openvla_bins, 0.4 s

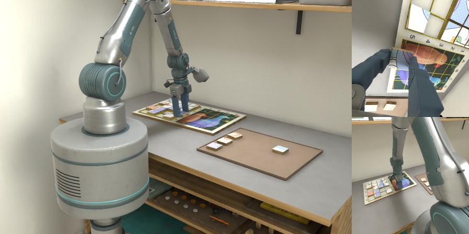R 42 -32 1855, 13 87 47, 61 -44 65, 46. Base. Camera 652, 0 -94 -33

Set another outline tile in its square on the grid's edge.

70 116 190 127 126 128 112 128 128 128
